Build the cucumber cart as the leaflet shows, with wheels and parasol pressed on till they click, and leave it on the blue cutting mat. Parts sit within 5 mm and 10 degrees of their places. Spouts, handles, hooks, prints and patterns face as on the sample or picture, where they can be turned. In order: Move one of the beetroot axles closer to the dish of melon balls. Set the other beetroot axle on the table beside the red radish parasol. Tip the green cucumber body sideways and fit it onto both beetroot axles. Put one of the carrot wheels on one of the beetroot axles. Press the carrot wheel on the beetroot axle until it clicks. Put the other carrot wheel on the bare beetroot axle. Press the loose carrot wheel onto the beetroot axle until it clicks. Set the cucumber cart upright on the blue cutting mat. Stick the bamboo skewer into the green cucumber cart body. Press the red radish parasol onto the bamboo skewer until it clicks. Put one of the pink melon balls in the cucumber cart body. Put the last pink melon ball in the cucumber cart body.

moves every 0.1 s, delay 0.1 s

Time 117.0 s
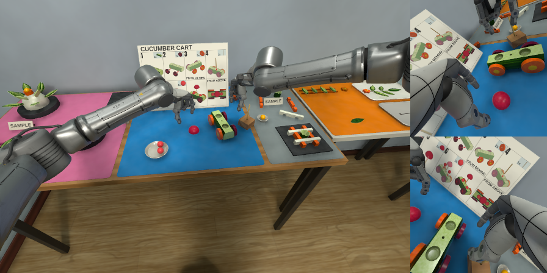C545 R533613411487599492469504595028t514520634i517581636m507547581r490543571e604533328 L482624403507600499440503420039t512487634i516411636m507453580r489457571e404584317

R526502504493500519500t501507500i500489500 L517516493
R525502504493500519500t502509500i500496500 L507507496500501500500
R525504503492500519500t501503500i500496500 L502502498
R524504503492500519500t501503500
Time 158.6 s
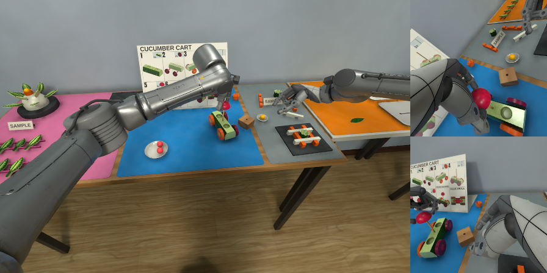C545 R571607398430571494491500600017t515528634i517574635m507547581r489544571e637541297 L520610403504600492459495409027t515480622i517421623m507453576r489456568e439573328

hold
L499499499t500499501
L500499499499500500500t499502503i500498499
L500499499t499504504i500496500
Li499495500
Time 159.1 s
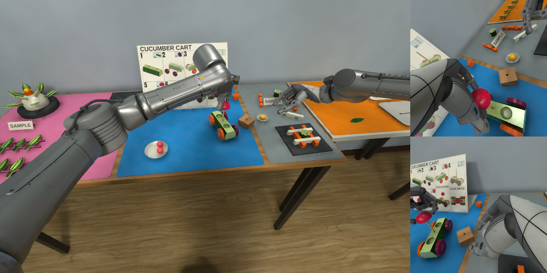C545 R571607398430571494491500600017t515528634i517574635m507547581r489544571e638541297 L520610404504600492459494409027t515481622i517422624m507453576r489456568e439573328

Li500496502m500500501r500500501
Lt500500499i500497502m500500502r500500502
Lt500499498m500500503r500500503
hold
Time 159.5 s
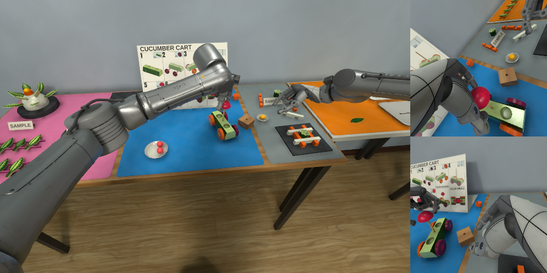C545 R571607398430571494491500600017t515528634i517574635m507547581r489544571e637541297 L520610404504600491458494409033t514484626i517416625m507453577r489456569e439573328

Lm500500502
Lr500500501
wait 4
L499499499501500500500
L499499499503500499500
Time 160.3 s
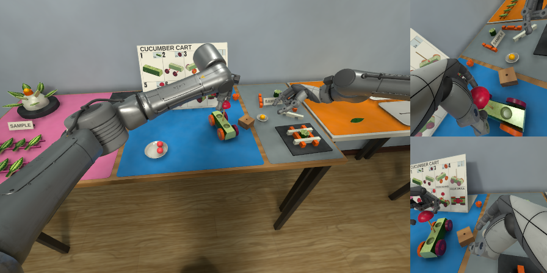C545 R571607398430571494491500600017t515528634i517574635m507547581r489544571e637541297 L520610404504600491459494409033t514483624i517415626m507453580r489456571e439573328

L500499499504500498500
L500499499505500497500
L500499499504500498500
L499499499503500498500
